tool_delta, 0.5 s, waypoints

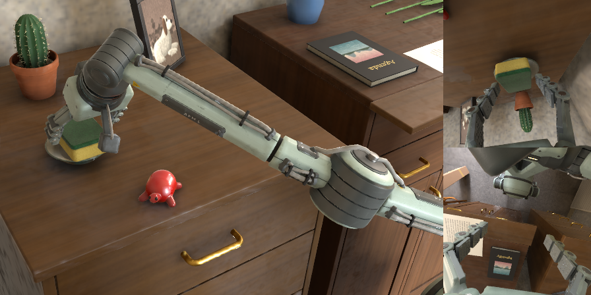R 507 409 939, 0 100 0, -83 0 -56, 116. L -201 529 777, -35 79 51, -83 0 -56, 80. Camera 592, 3 58 81, 100 -5 0

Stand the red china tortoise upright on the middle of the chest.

R500500500 L519486449512504516500
